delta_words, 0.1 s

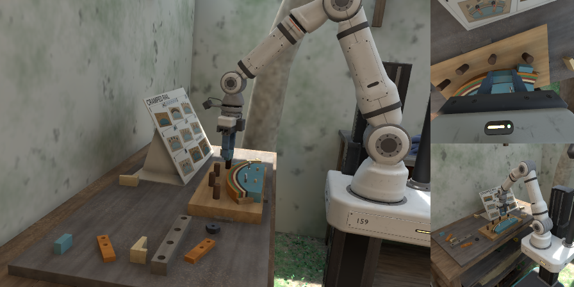R 64 322 1150, 0 100 0, 39 0 92, 40. Base. Camera 457, 2 25 97, 100 -7 0

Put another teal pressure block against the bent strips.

R left 7 down 24 near 16 ccw 5 close 9 B500500500
